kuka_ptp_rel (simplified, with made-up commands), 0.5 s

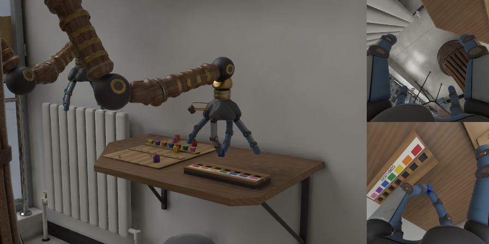R joints 96 27 -66 93 25 -103 -20, 464 -655 77, 1 0 -100, 99 -11 1, 12, tips 0 -14 179, 136 0 165, 0 17 180, -137 0 165. L joints -68 29 66 106 -29 -116 81, 591 84 175, 0 0 -100, 0 -100 0, 195, tips 0 110 179, 110 0 179, 0 -110 179, -110 0 179. Torso joints 519. Camera -939 -1260 432, 87 47 -17, 48 -88 0

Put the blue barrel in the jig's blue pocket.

R: PTP_REL {A1 2.02, A2 -1.48, A3 11.15, A4 -3.83, A5 -3.62, A6 -0.43, A7 -0.40}
R: GRIP(0.0)
L: PTP_REL {A1 0.15, A2 0.09, A3 -0.08, A4 -0.01, A5 -0.07, A6 -0.08, A7 -0.11}
SET_torso({t1 -1.1})
